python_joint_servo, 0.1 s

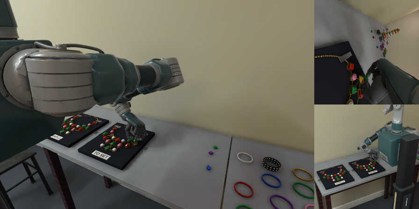R joints 83 11 -116 92 88 -106 153, 398 -49 39, -41 -9 -91, 23 -97 0, 4, tips 18 33 107, 18 59 108, 7 45 63, -10 43 56, -22 42 51. Torso joints 721. Base. Camera -107 -435 491, 82 43 -39, 45 -89 -3
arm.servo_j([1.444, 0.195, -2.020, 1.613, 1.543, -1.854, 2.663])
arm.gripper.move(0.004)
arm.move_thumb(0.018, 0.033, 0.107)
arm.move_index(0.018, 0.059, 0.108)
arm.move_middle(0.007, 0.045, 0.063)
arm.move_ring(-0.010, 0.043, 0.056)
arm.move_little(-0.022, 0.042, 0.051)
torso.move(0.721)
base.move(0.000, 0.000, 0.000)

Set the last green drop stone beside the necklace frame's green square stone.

arm.servo_j([1.437, 0.193, -2.017, 1.603, 1.551, -1.855, 2.665])
arm.gripper.move(0.000)
arm.move_thumb(0.018, 0.038, 0.104)
arm.move_index(0.020, 0.052, 0.104)
arm.move_little(-0.021, 0.042, 0.051)
base.move(0.000, 0.000, 0.001)
